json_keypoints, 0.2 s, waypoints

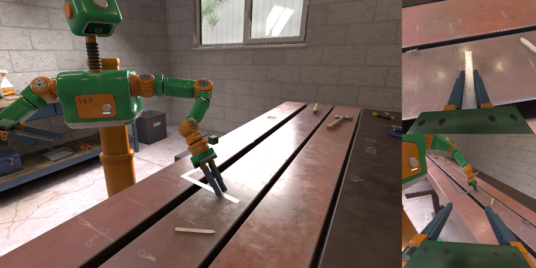R 336 -72 1064, -8 94 -32, 99 11 10, 80. L 373 404 865, 45 38 -81, 65 -76 0, 19. Camera 1017 242 1283, -94 15 -32, 16 99 -2
{"right": {"points": [344.8, -185.3, 1102.8, 286.4, -77.7, 1059.2, 385.2, -66.4, 1069.3]}, "left": {"points": [319.4, 358.7, 961.8, 385.8, 389.5, 864.7, 360.3, 419.4, 864.7]}}

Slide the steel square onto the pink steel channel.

{"right": {"points": [345.1, -184.3, 1103.1, 286.8, -76.7, 1059.1, 385.6, -65.4, 1069.3]}, "left": {"points": [294.4, 353.5, 958.6, 349.9, 392.0, 858.9, 336.0, 406.9, 859.0]}}
